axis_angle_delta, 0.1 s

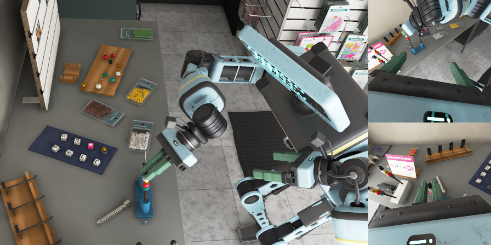R 658 96 992, 80 21 -55, 25 -97 -1, 13. L 377 191 1072, 60 -62 -50, -79 -53 -30, 110. Base. Camera 830 684 1832, -27 -64 -72, -95 28 11

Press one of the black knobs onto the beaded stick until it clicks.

right position: 0.1 0.1 -0.4; rotation: -0.39 0.92 -0.05 1.5; gripper: 0.0
left position: 0.1 0.0 0.0; rotation: -0.49 0.87 0.02 0.1
base: 0.0 0.0 0.0
